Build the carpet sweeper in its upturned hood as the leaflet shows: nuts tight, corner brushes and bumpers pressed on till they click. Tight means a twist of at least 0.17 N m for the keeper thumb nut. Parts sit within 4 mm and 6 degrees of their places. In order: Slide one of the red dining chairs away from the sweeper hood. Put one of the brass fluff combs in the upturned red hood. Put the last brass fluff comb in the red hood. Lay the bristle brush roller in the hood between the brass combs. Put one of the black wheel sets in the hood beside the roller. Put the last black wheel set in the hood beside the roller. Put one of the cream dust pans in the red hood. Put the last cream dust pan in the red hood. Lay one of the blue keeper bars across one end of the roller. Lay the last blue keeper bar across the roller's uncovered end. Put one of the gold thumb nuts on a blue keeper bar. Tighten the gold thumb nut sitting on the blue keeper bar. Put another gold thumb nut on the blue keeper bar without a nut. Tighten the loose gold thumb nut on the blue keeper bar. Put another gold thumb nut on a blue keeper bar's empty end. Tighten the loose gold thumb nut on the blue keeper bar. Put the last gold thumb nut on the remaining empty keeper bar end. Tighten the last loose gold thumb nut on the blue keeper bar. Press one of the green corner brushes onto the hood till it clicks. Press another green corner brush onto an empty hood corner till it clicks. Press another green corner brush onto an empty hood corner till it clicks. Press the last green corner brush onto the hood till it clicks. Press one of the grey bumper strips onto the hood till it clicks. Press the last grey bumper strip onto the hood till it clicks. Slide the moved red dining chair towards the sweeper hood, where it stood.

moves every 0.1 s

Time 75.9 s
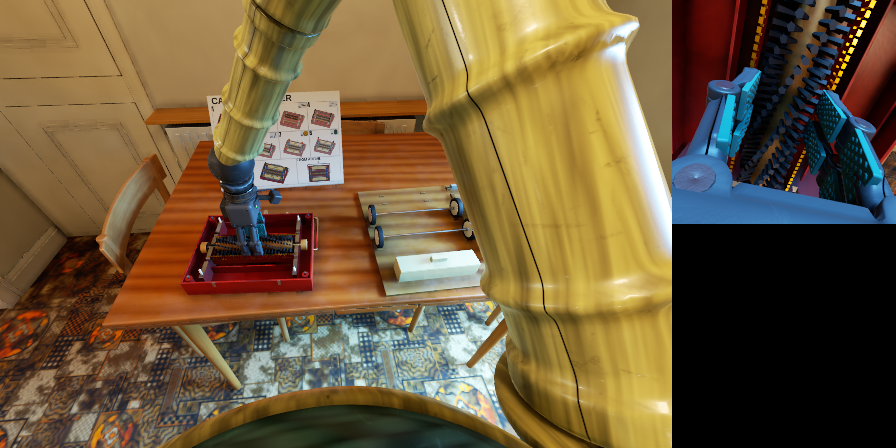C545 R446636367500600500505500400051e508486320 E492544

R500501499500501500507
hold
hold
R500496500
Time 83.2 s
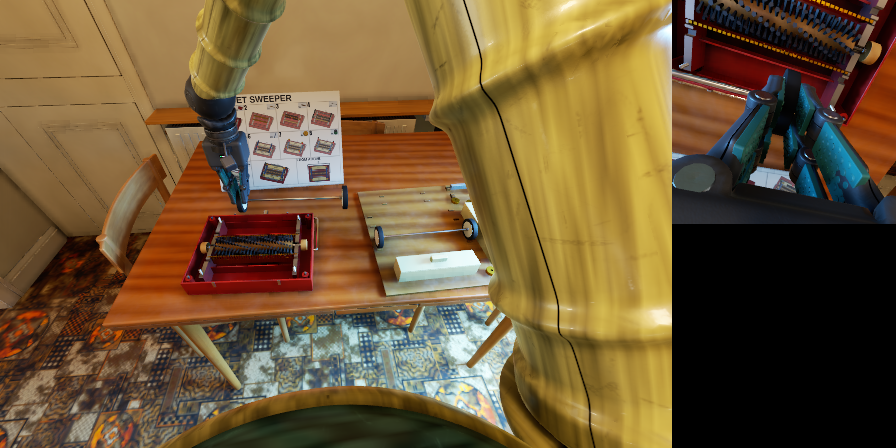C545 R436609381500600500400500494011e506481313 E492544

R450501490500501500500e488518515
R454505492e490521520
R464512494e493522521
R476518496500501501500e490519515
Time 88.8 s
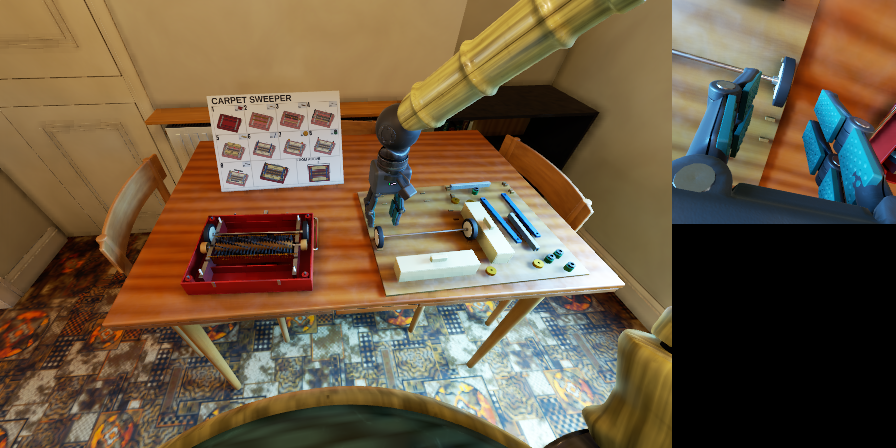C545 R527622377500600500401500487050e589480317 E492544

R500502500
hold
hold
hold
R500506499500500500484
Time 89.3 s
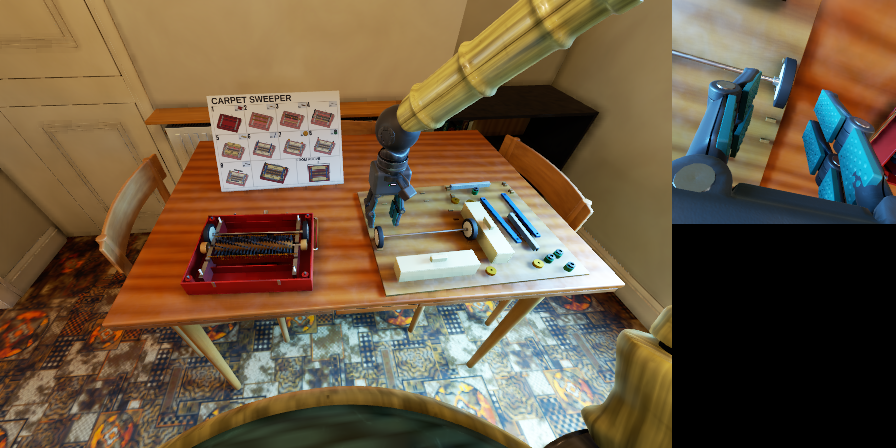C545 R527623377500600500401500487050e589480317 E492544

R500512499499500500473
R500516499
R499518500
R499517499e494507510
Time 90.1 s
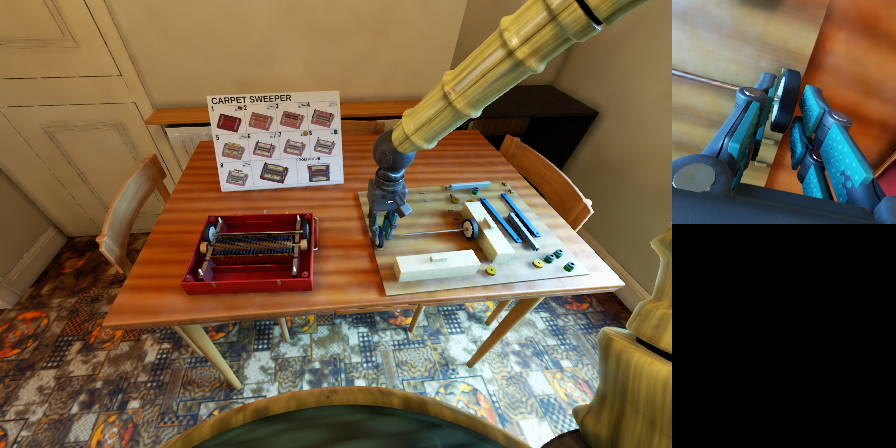C545 R527635376500600499401500487023e584484325 E492544

hold
R500500500
R500499500500499500477
hold
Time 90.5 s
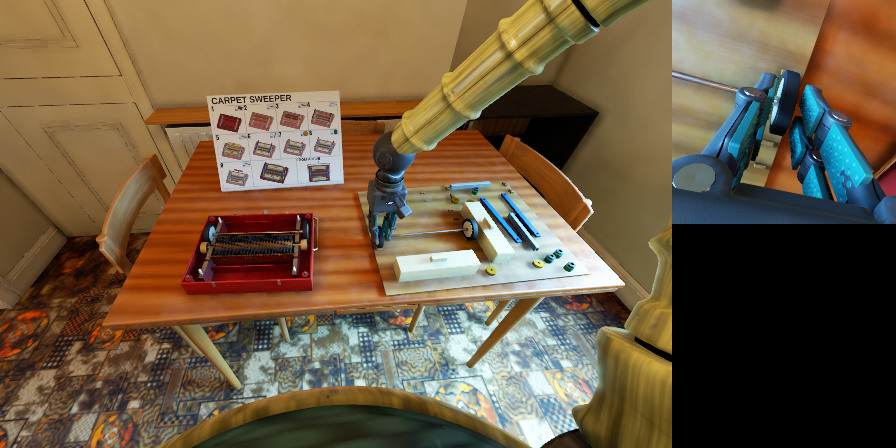C545 R527635376500600499401500487023e584485325 E492544

R500500500
hold
hold
hold
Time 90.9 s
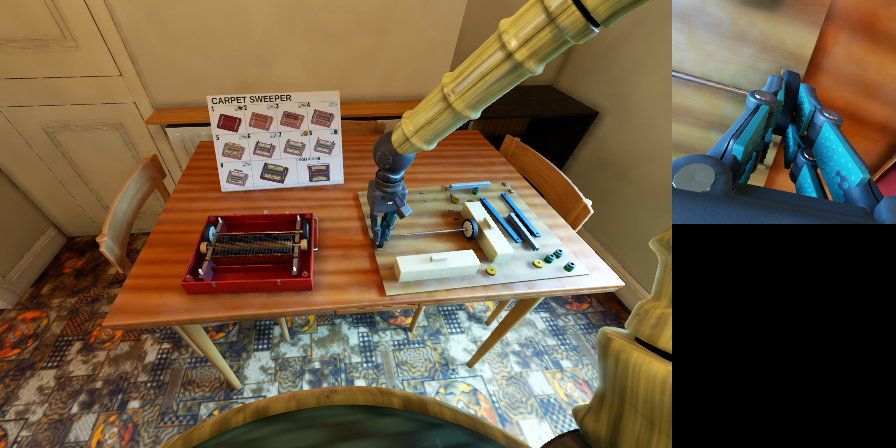C545 R527635376500600499401500487012e584485325 E492544

R500492500
R500482500
R500471499
R498464499e510487480
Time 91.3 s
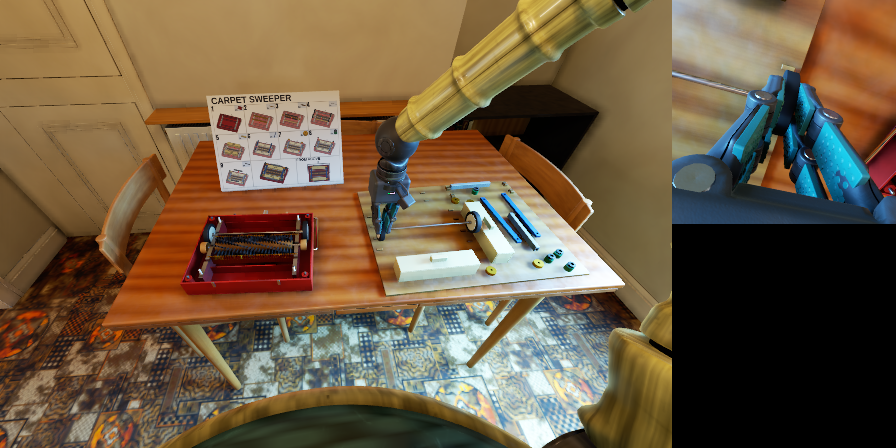C545 R527626376499600500401499487012e587482321 E492544

R492464499500501499500e506487481
R483467497e497488485
R467475494e482489493
R454483492500501499500e469490500
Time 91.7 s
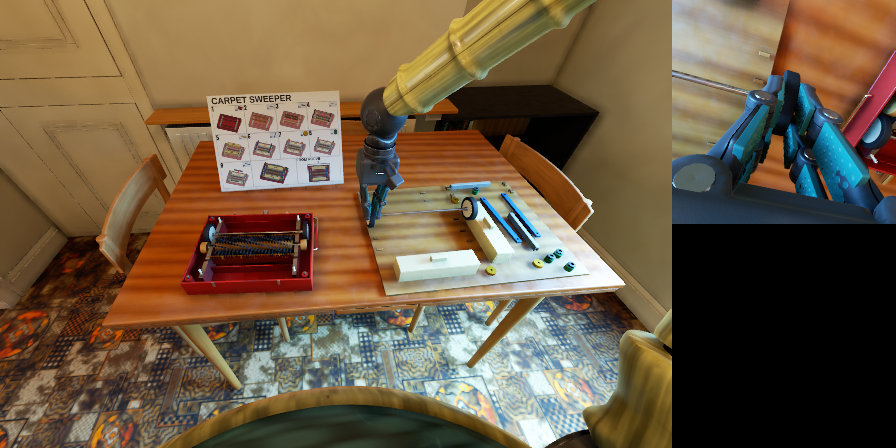C545 R517614374500600500401500488012e586476314 E492544

R448491491e462492504
R447495490e460495506
R447497490500501501500e460496506
R447497490e460498506
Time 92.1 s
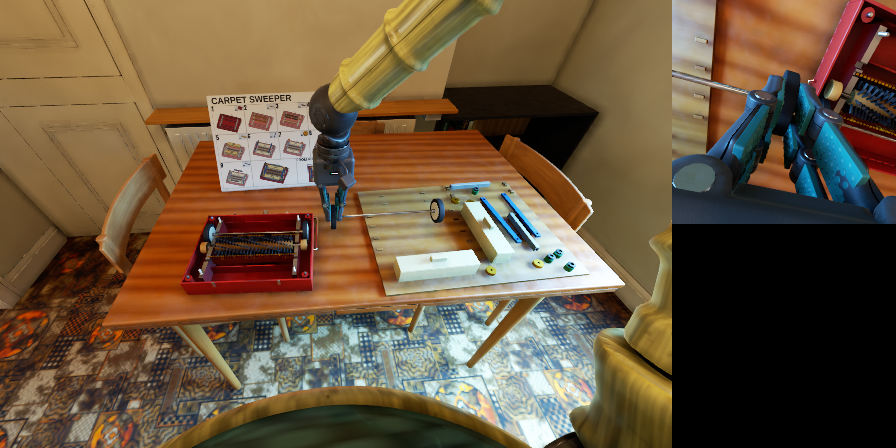C545 R494612370500600500400500490012e568474316 E492544

R446497490e459499505
R446497490500501500500e458500504
R447497490e459502503
R447497490e460503502
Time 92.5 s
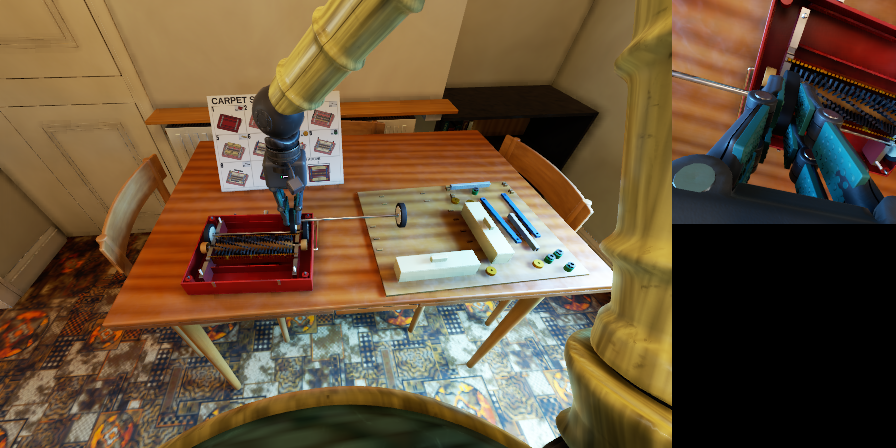C545 R470610365500600500400500491012e550474318 E492544

R447497490500501500500e460504501
R447497490e460505500
R447498490e460506500
R447497490500501500500e460507499
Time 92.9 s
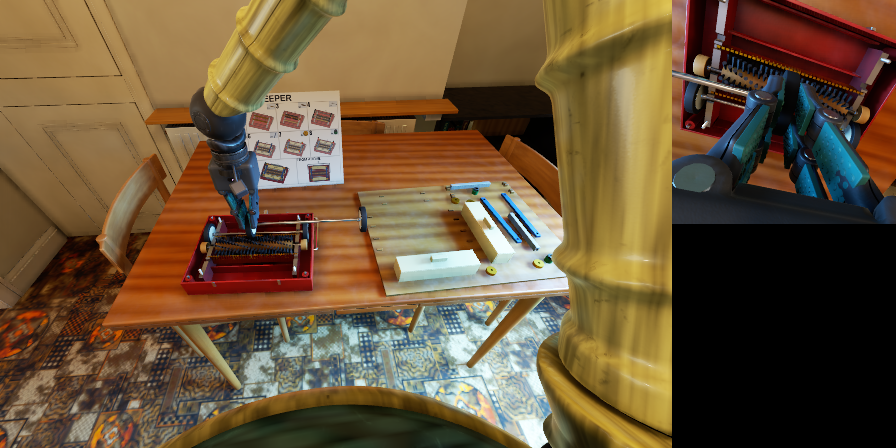C545 R447609360501600499400501492012e532476318 E492544

R447497490e461508498
R447498490e461510498
R448501490500501500500
R452505491
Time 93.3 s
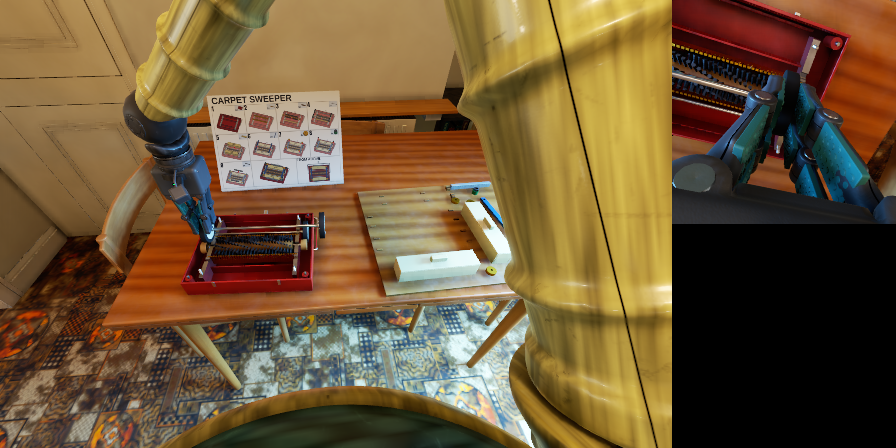C545 R423609355501600499400501494012e515480316 E492544

R463512493
R475518496500500501500
R488524498
R497525500e488512507
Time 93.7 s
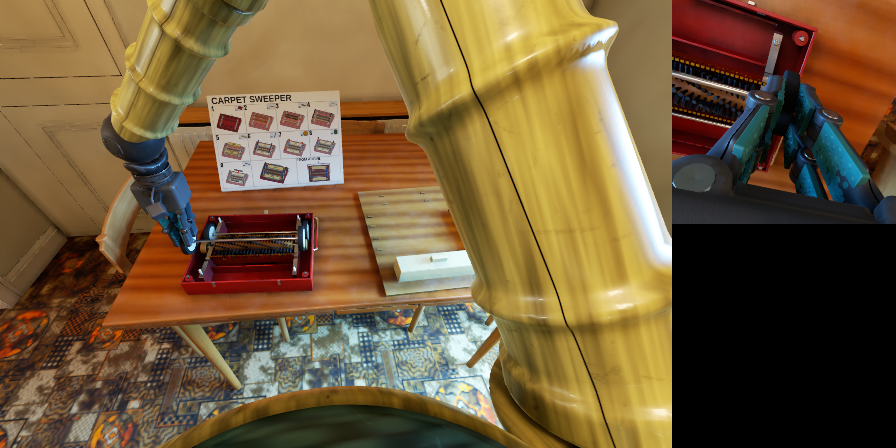C545 R414618354500600499400500494012e503486317 E492544

R500521500e492510507
R501514500e494507504
R501507500e496503501
Re497501499
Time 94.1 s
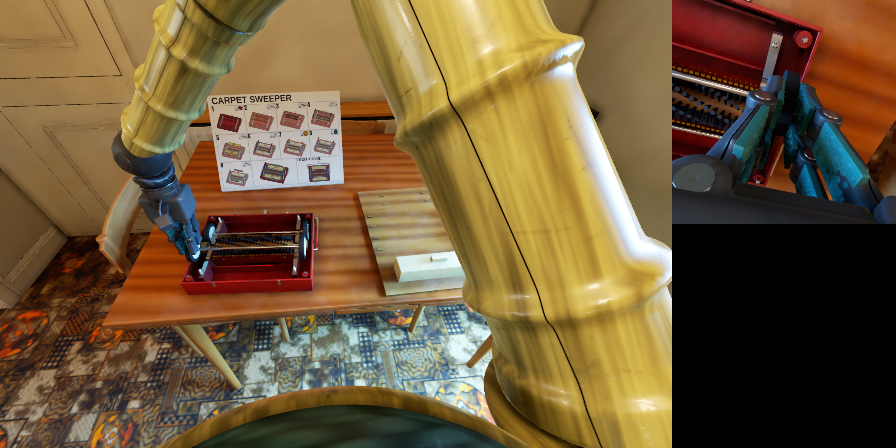C545 R414624354500600499400500494012e501489319 E492544

hold
hold
hold
R500504499
R500509498
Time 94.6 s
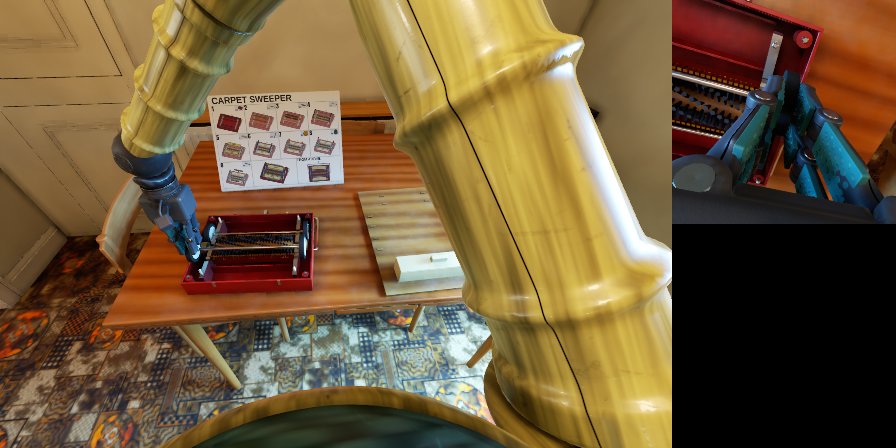C545 R414625354500600499400500494012e500490319 E492544

R500513498
R500514499
R501513500e498508507
R501511501e501508510
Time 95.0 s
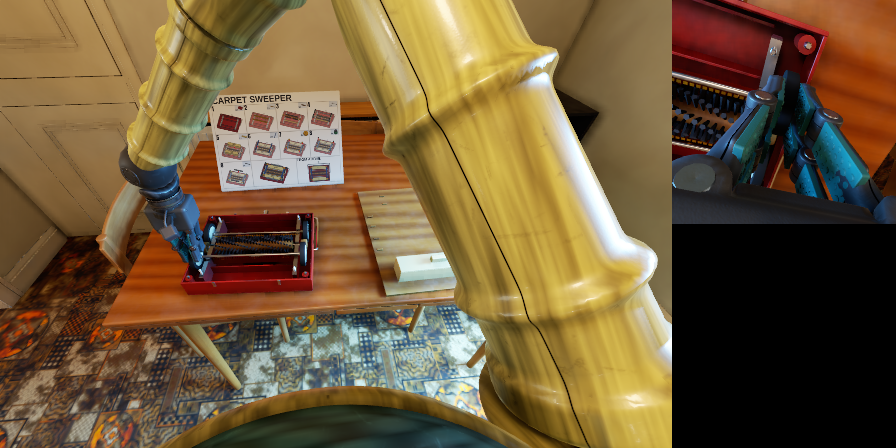C545 R414631353500600499400500494012e499492321 E492544

R501509500e502508510
R500507500e502507508
R500505500e500505504
R500504499e499503502
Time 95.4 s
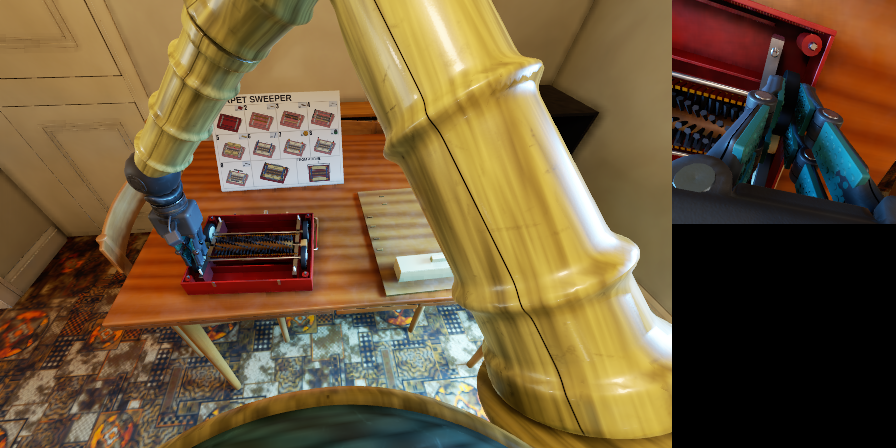C545 R414634353500600499400500494012e499495325 E492544

R500502499
hold
hold
R500500500500500500510
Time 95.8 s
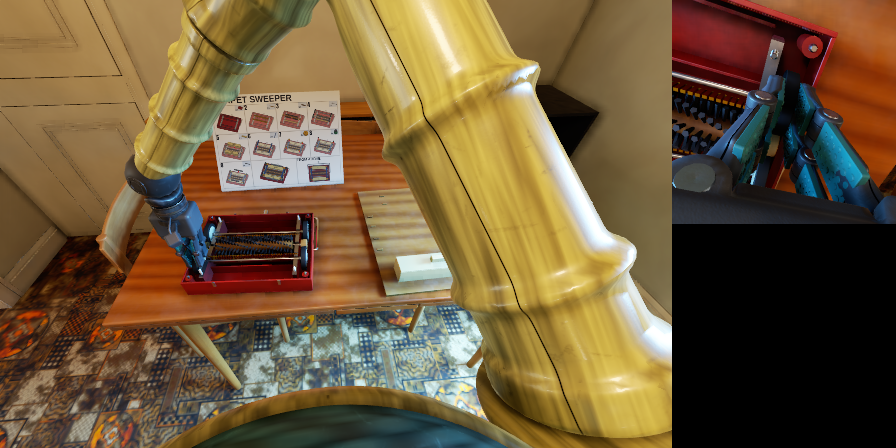C545 R414635353500600499400500494012e499496325 E492544

R500500500500500500508
hold
R500500500
R500499500
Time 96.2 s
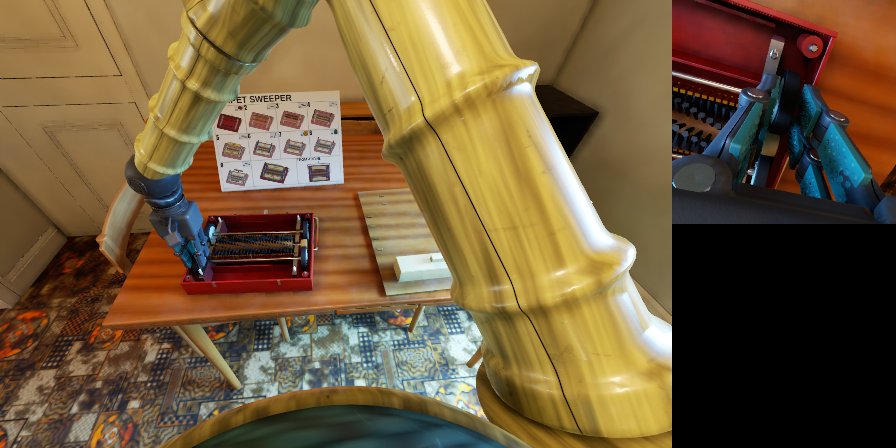C545 R414635353500600499400500494020e499496325 E492544

R500492500
R501483500500498500500
R510476500501491500503
R521475500501485500505
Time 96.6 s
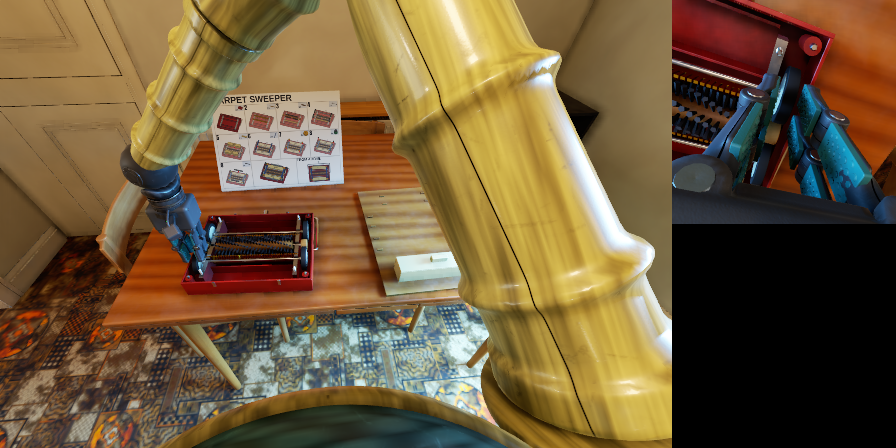C545 R416629353500600500401500488020e503492324 E492544

R536479500500483500500e543485507
R548487499500484500500e550486509
R554493499500484500500
R555496499500484500505
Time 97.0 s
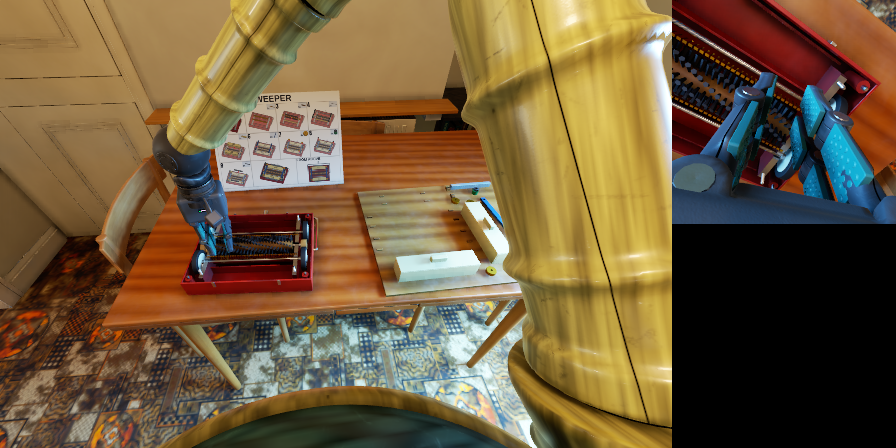C545 R435622353500600500407500464025e523486326 E492544

R555498499500484499500e551493506
R555499500500484499500
R555499501500483499500
R555498500500483499504e554499501
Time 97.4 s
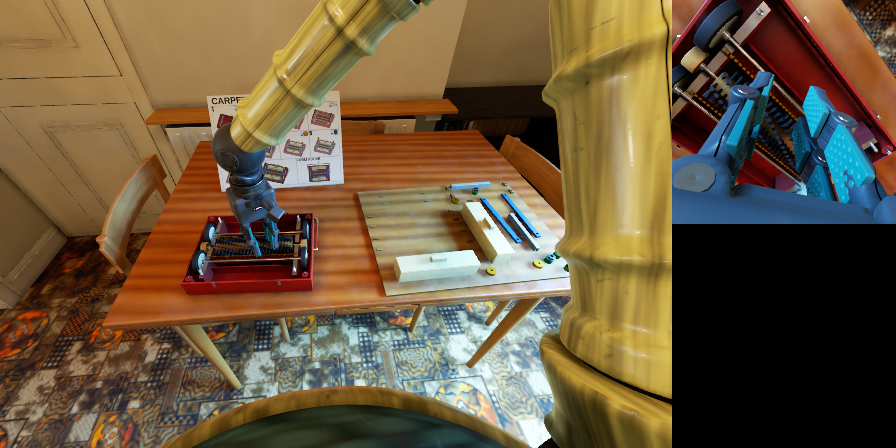C545 R460621354500600500419500441030e546483328 E492544

R555498499500484499500e556501500
R556499500500484499500e557502497
R556499500500483499503e557504495
R555498499500483499505e558506493
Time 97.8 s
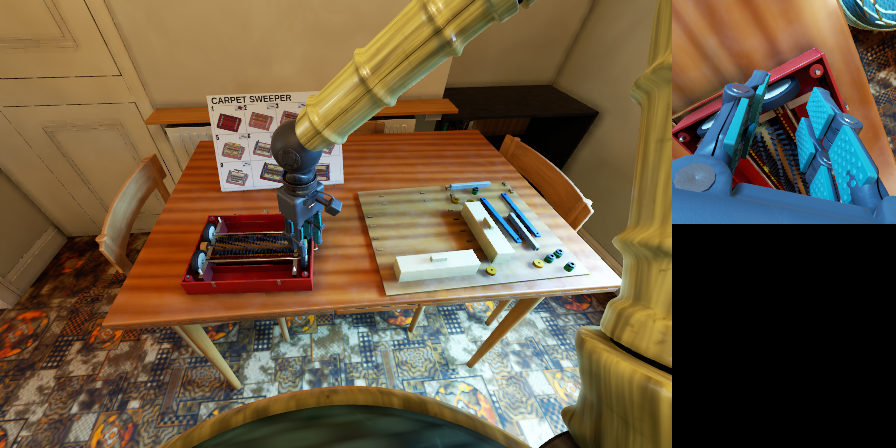C545 R484620354500600500437500423037e572484327 E492544

R555498500500484499500e558507490
R556498500500484499500e559510487
R555498500500484499500e560512484
R555498500501484499505e559514481
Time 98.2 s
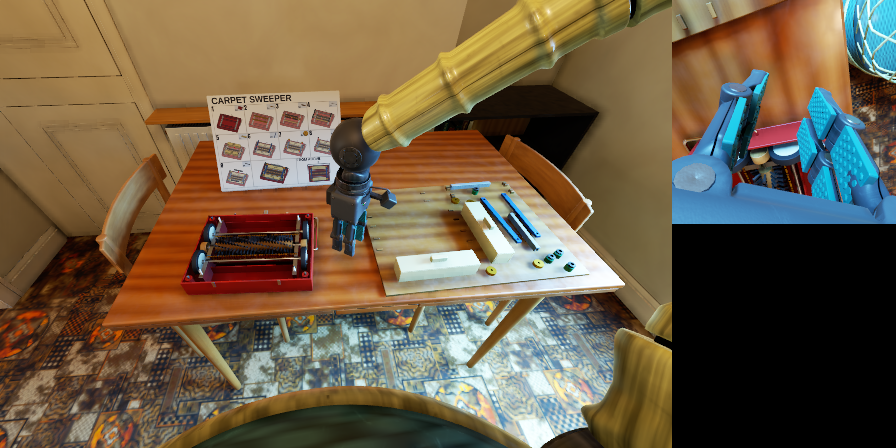C545 R508619354499600500458499409039e599488322 E492544

R555499500501483499500e559517478
R556498500500483498500e558520475
R556498500500484498500e557522472
R556498501501484499504e556524468
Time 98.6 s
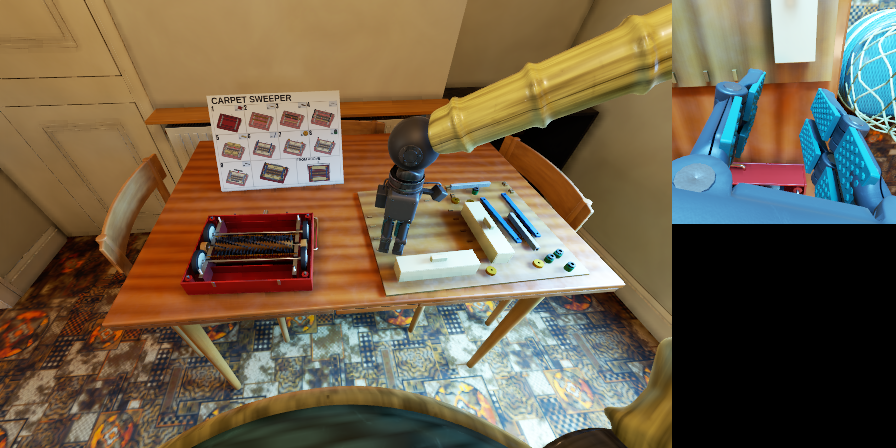C545 R533618354499600500483500402044e627498311 E492544

R556499500500485499500e554527466
R554501500500487498500e549529466
R546504500500488498500e539528471
R535506500500488498500e528524479
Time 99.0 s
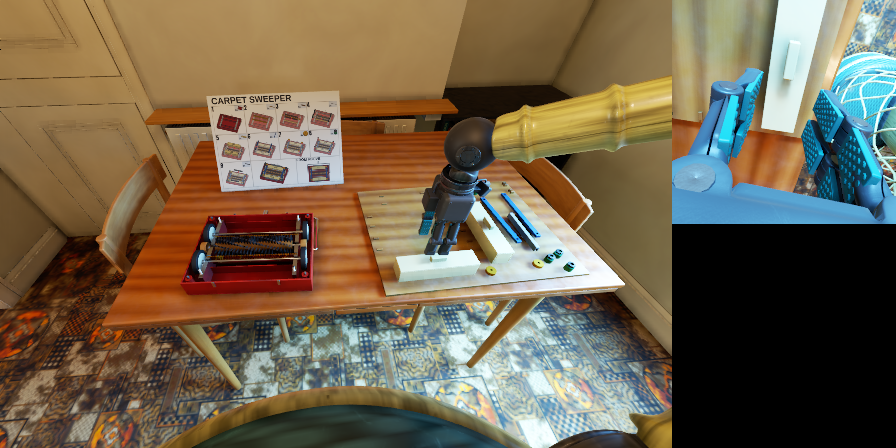C545 R555619354499600500504500400048e649511296 E492544

R520508501500492498500
R509508501500497499503
R503505500500499499500
hold
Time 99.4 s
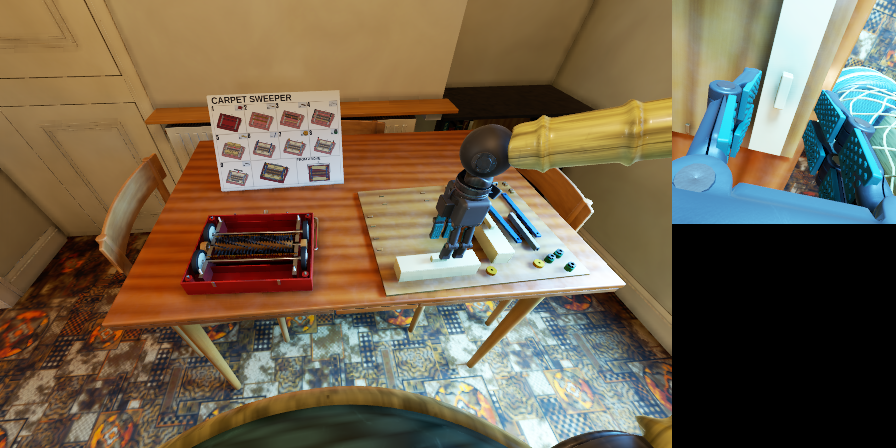C545 R561622354499600500512500401051e654516294 E492544

hold
hold
hold
hold
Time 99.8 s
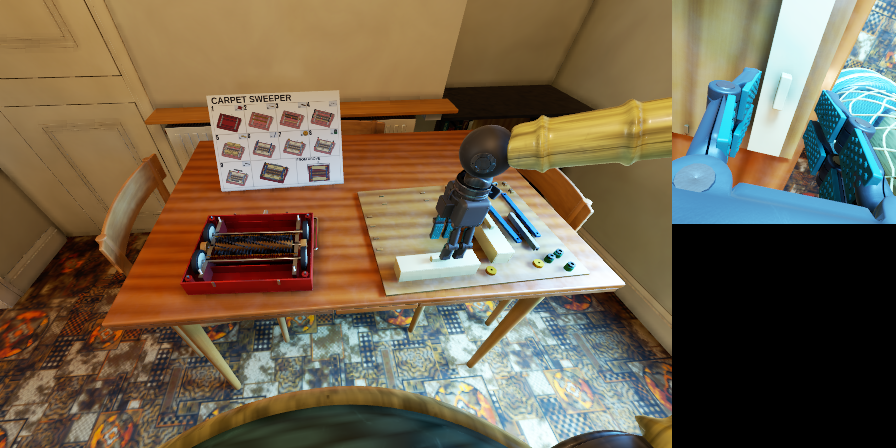C545 R561622354500600500512500401051e654516294 E492544

R499505501500500500482
R499511501500499499473
R499515501
R499516500
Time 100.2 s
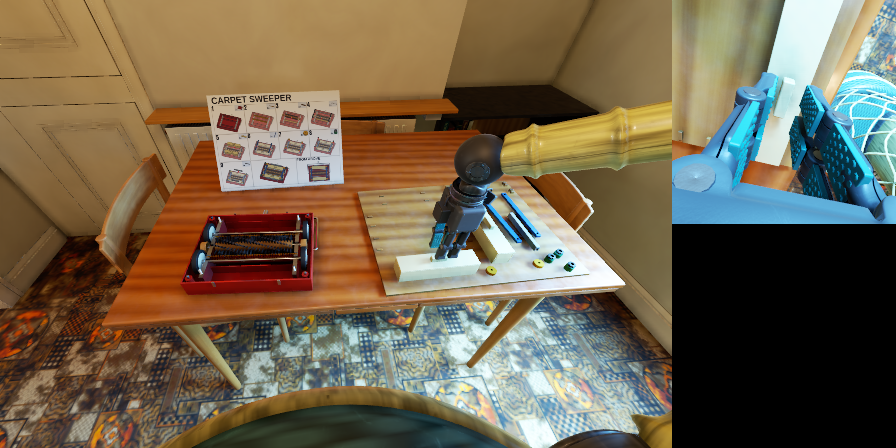C545 R561627354501600500513500401024e652515297 E492544

R500516500
R500514500e501507507
R499512500
R499509500
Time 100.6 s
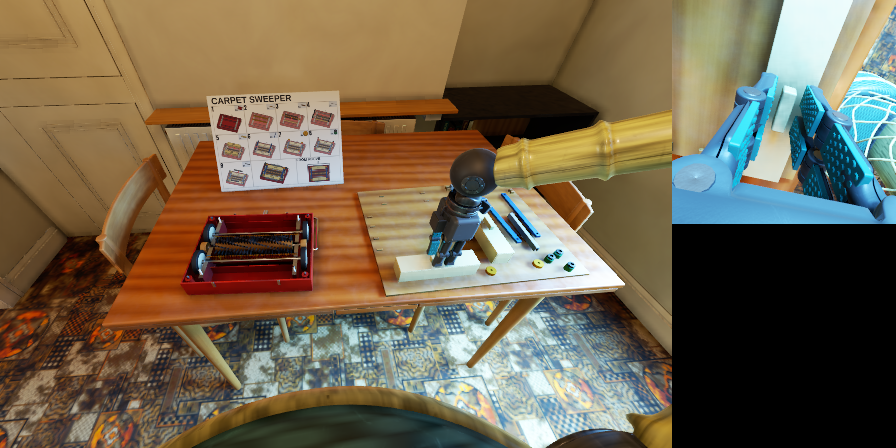C545 R561634354501600500513500401024e651518300 E492544

hold
hold
R500500500501500500476
hold
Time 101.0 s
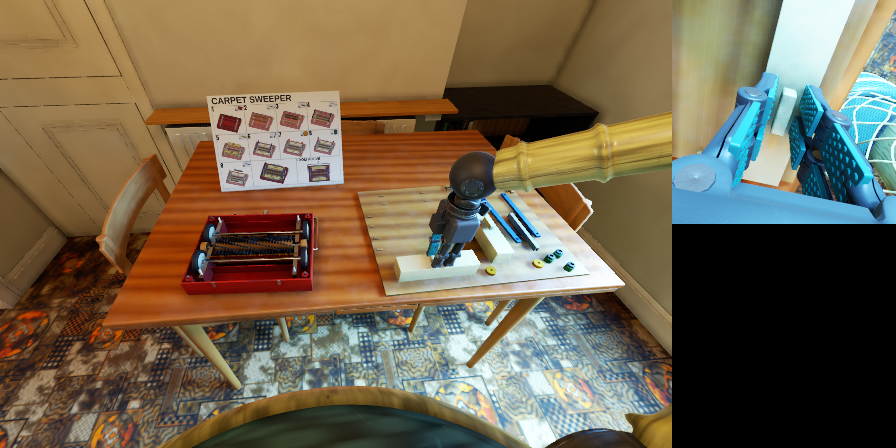C545 R561634354501600501513500401016e651518301 E492544

hold
hold
hold
hold
R499491500
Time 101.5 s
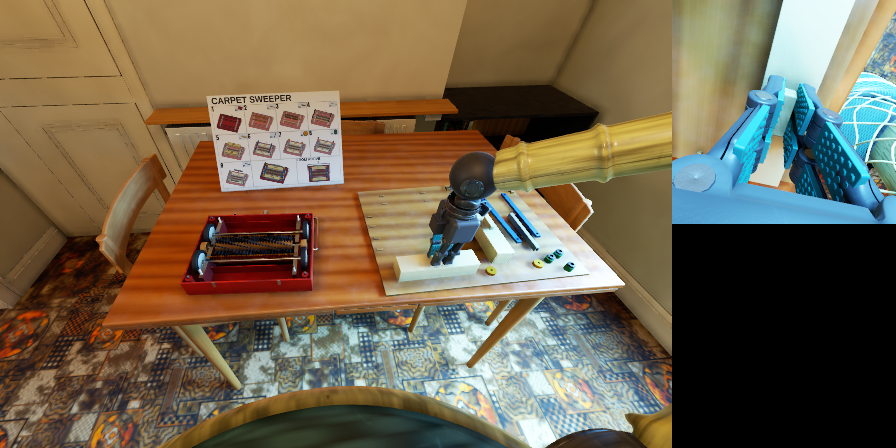C545 R561634354501600501513500401011e651518301 E492544

R499482500
R497473500
R493467501e499491490
R480469506499501500500
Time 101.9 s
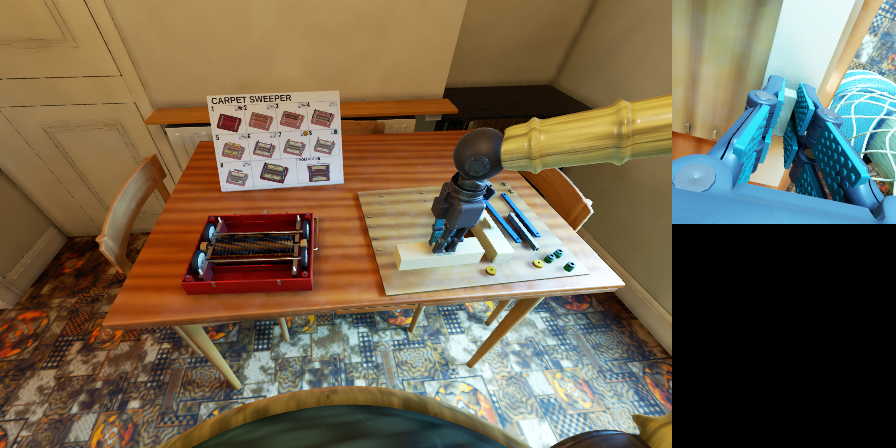C545 R559621355501600501513501401011e652514296 E492544

R466476510
R454484513499501500500e461473531
R450490514e457478534
R450494514500501501500e455481534
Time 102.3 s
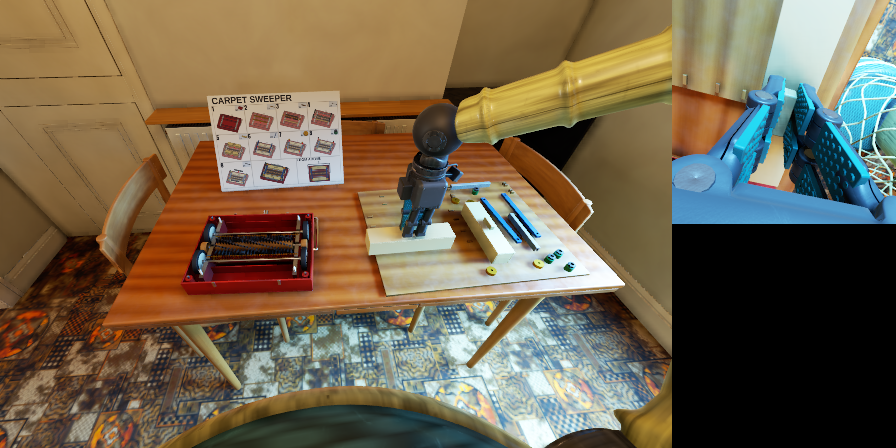C545 R539615361502600500511500401011e635503308 E492544

R450495515e455485532
R449495515e455487530
R448495515501501501500e455490528
R449495515e455492526
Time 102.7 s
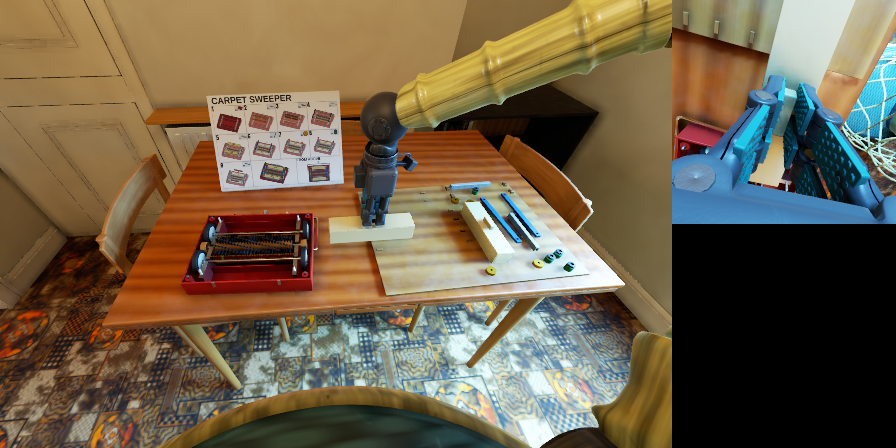C545 R517613367501600500510500401011e614496321 E492544

R450496515500501501500e455494525
R449496515e455497523
R449495515500501501500e455499521
R449495515e456500519
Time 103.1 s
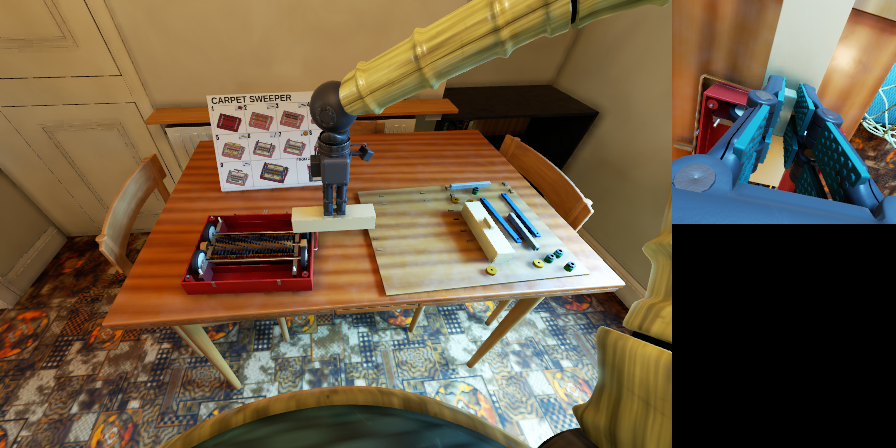C545 R494611373501600499509499400011e593494331 E492544

R450495515501501501500e456501518
R450496516e456503517
R450496516500501500500e456505516
R450496515500501500500e456506514
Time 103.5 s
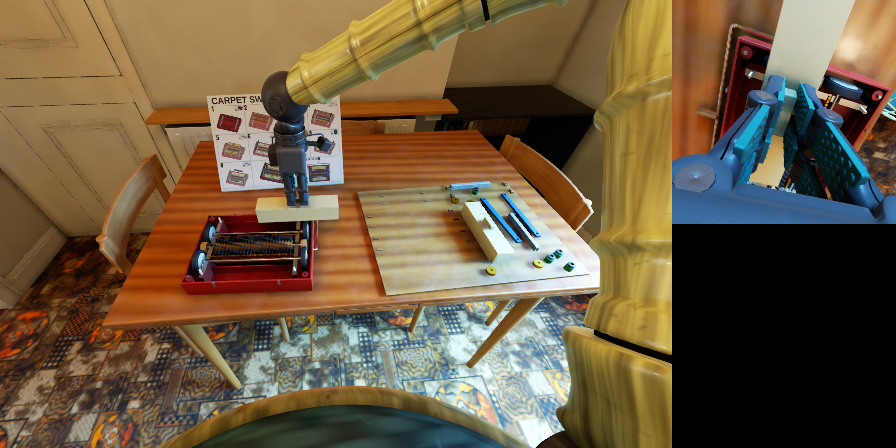C545 R472610379502600499507499400011e573496339 E492544

R449496515501501501500e457507512
R451498515501501501500e457509512
R453502515e458511511
R462510513500501500500e464513511
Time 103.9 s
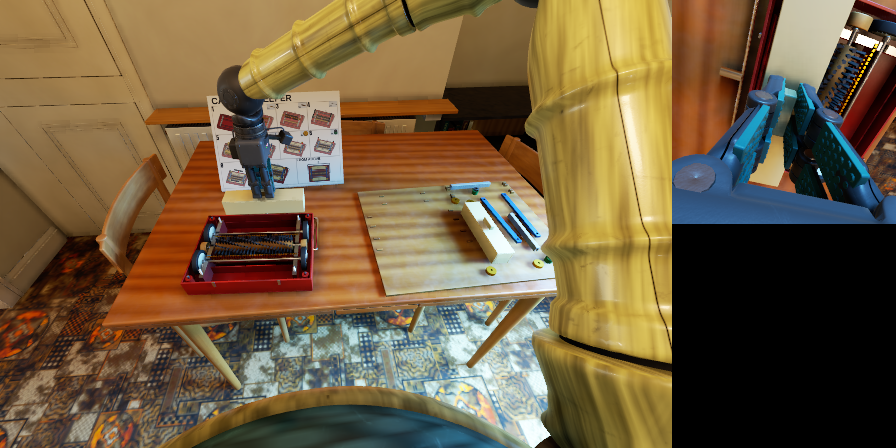C545 R451610385501600500506499400011e553500344 E492544

R472516509e472514510
R485521505501501501500e483513508
R494524502
R499521500
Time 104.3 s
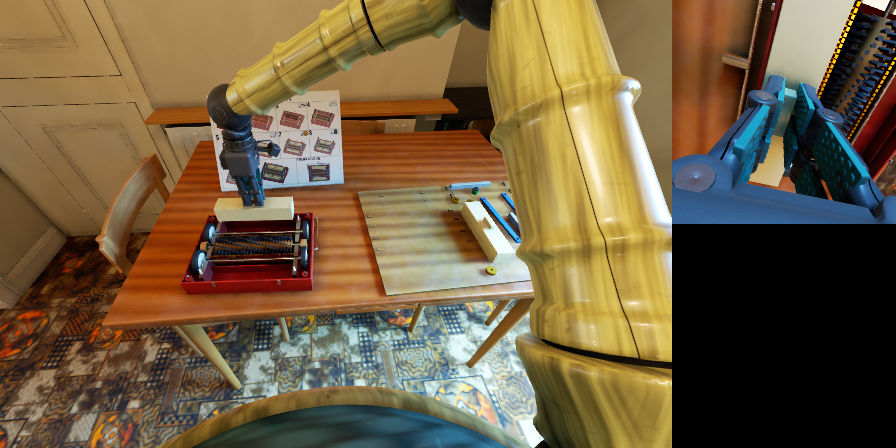C545 R444619387501600500505500400011e544505347 E492544

R501514500
R501506500
hold
R500500500
hold
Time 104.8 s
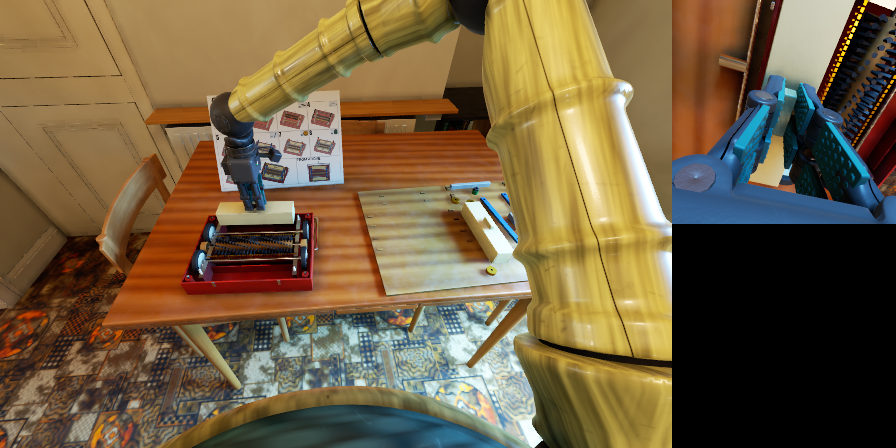C545 R445622387501600500505500400011e543507348 E492544

hold
hold
R501501498
R501504497
R500505498
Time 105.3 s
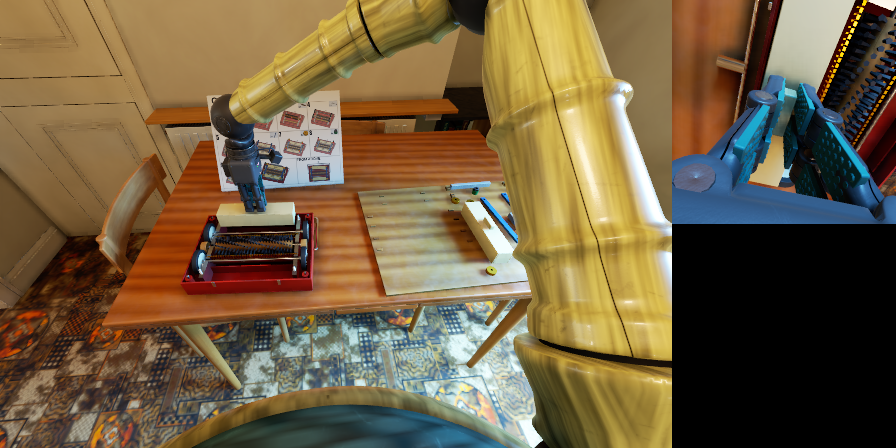C545 R445623387501600500505500400011e543507348 E492544

R499506499
R500509500
R500512500
R500513500
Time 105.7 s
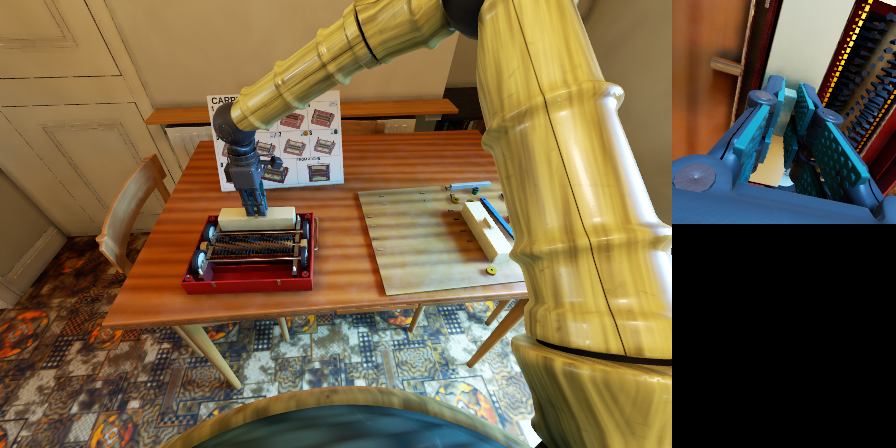C545 R445627386501600500505500400011e542508349 E492544

R500512500e498508505
R500512500
R500513500
R500511500
